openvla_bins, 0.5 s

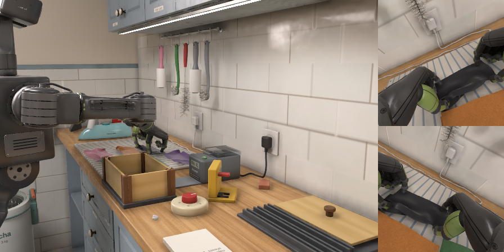R -142 106 1606, -11 91 40, 86 -12 49, 25, tips 15 19 124, 15 74 126, 6 43 74, -10 40 66, -22 39 60. L -210 87 1720, 12 99 -7, -87 7 -49, 24, tips 15 -19 124, 15 -73 126, 7 -43 74, -10 -40 66, -21 -39 60. Base. Camera 406, -1 -99 -17

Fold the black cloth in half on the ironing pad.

128 128 128 126 128 129 35 128 135 127 129 121 126 128 128 126 128 128 126 128 128 127 128 128 128 128 128 128 68 128 128 128 127 128 128 128 128 128 128 128 128 128 128 128 128 128 128
